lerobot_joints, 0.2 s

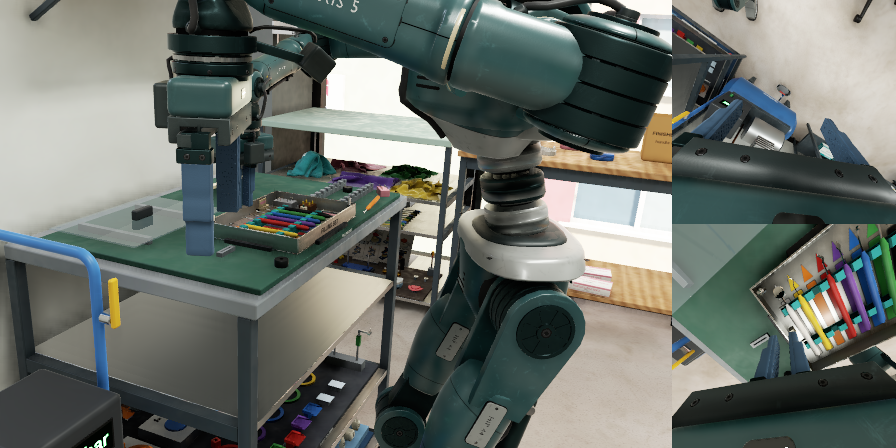R joints 87 35 -102 104 -97 77 114, 432 -124 936, 0 0 -100, -69 -72 0, 15. L joints 18 86 -3 105 90 -105 16, 360 478 1089, 0 0 -100, 0 100 0, 110. Torso joints 459. Base. Camera 254 996 1251, 0 -95 -30, -100 -2 4
{"right_j1.pos": 86.6, "right_j2.pos": 35.2, "right_j3.pos": -102.4, "right_j4.pos": 104.3, "right_j5.pos": -96.6, "right_j6.pos": 76.7, "right_j7.pos": 113.8, "right_grip.pos": 13, "left_j1.pos": 17.9, "left_j2.pos": 86.1, "left_j3.pos": -3.4, "left_j4.pos": 105.1, "left_j5.pos": 90.2, "left_j6.pos": -105.1, "left_j7.pos": 15.9, "left_grip.pos": 100, "t1.pos": 459.0, "forward.pos": 0.0, "left.pos": 0.0, "turn_left.pos": 0.0}

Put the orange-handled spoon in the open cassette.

{"right_j1.pos": 86.7, "right_j2.pos": 35.2, "right_j3.pos": -102.4, "right_j4.pos": 104.3, "right_j5.pos": -96.6, "right_j6.pos": 76.7, "right_j7.pos": 113.8, "right_grip.pos": 13, "left_j1.pos": 17.8, "left_j2.pos": 86.2, "left_j3.pos": -3.3, "left_j4.pos": 105.1, "left_j5.pos": 90.2, "left_j6.pos": -105.0, "left_j7.pos": 15.9, "left_grip.pos": 100, "t1.pos": 459.0, "forward.pos": -0.2, "left.pos": -0.3, "turn_left.pos": 0.0}
